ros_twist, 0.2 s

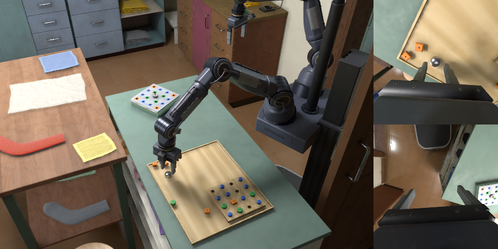R 446 -1 309, 0 0 -100, 0 100 0, 110. L 235 733 55, 0 0 -100, -99 -15 0, 42. Base. Camera -536 1451 1157, 52 -57 -64, -74 -67 -1

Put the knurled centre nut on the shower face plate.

right_twist: {linear: {x: 0.000, y: 0.000, z: 0.000}, angular: {x: 0.00, y: 0.00, z: 0.00}}
right_gripper: {position: 0.110}
left_twist: {linear: {x: 0.003, y: 0.000, z: -0.046}, angular: {x: 0.00, y: 0.00, z: 0.00}}
left_gripper: {position: 0.042}
cmd_vel: {linear: {x: 0.000, y: 0.000}, angular: {z: 0.00}}
